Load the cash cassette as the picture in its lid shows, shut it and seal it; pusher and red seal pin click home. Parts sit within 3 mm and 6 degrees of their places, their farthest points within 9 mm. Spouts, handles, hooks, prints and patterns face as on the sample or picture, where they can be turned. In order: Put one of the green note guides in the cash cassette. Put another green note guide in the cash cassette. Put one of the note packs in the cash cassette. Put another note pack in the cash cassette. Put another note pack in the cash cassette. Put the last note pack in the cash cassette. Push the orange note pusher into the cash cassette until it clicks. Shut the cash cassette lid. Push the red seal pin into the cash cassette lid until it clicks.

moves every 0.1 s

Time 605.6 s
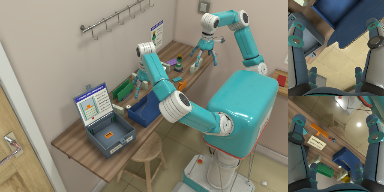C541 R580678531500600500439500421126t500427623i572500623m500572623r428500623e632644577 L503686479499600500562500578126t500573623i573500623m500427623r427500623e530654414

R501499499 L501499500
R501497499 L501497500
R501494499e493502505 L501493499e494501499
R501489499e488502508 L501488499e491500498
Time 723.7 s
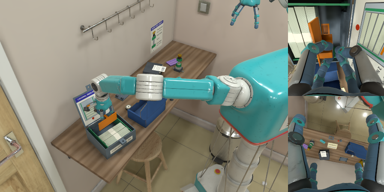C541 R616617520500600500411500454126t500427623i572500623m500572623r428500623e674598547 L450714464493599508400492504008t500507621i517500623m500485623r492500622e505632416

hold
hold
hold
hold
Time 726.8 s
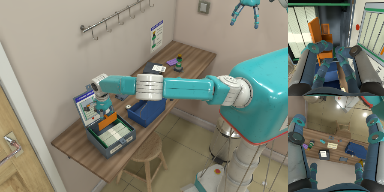C541 R616617520500600500411500454126t500427623i572500623m500572623r428500623e674598547 L450714464493599508400492504008t500507621i517500623m500485623r492500622e505632416

hold
hold
hold
hold
Lr503500499
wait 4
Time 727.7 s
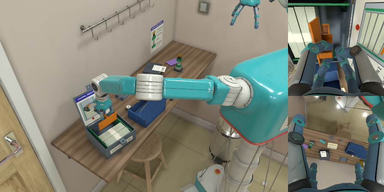C541 R616617520500600500411500454126t500427623i572500623m500572623r428500623e674598547 L450714464493599508400492504008t500507621i517500623m500485623r492500623e505632416

hold
hold
hold
hold
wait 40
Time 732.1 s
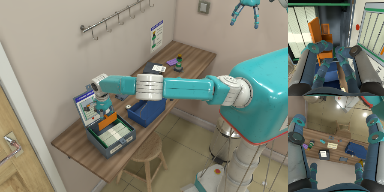C541 R616617520500600500411500454126t500427623i572500623m500572623r428500623e674598547 L450714464493599508400492504008t500507621i517500623m500485623r492500623e505632416

hold
hold
hold
hold
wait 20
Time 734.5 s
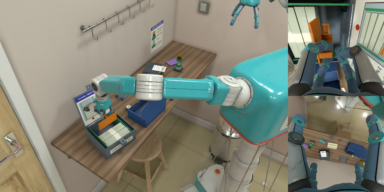C541 R616617520500600500411500454126t500427623i572500623m500572623r428500623e674598547 L450714464493599508400492504008t500507621i517500623m500485623r492500623e505632416

hold
hold
hold
hold
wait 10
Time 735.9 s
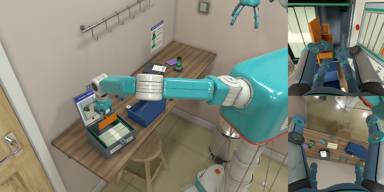C541 R616617520500600500411500454126t500427623i572500623m500572623r428500623e674598547 L450714464493599508400492504008t500507621i517500623m500485623r492500623e505632416

L500505500498502499500
L499512500496504498500
L499518500496504498500
L500521499497503498500
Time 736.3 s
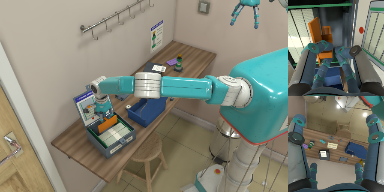C541 R616617520500600500411500454126t500427623i572500623m500572623r428500623e674598547 L449721464496600504400496509008t500507621i517500623m500485623r492500623e504634421

L501523498
L502523498
L502519498
L501515499
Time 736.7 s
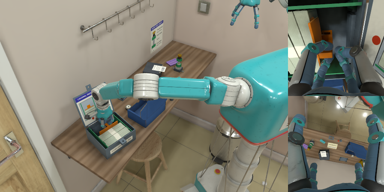C541 R616617520500600500411500454126t500427623i572500623m500572623r428500623e674598547 L450730463497600503401496510008t500507621i517500623m500485623r492500623e503639425

L501511499
L502509498
hold
hold
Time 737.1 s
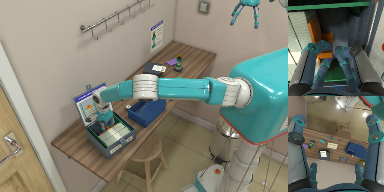C541 R616617520500600500411500454126t500427623i572500623m500572623r428500623e674598547 L450734463497600503401496510008t500507621i517500623m500485623r492500623e502641426

L500498500
hold
hold
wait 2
L500500499
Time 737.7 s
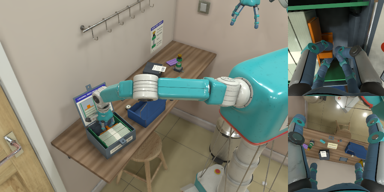C541 R616617520500600500411500454126t500427623i572500623m500572623r428500623e674598547 L450734463497600503401496510008t500507621i517500623m500485623r492500623e502641426

L500502499
L501503500
L501504500
L500504499
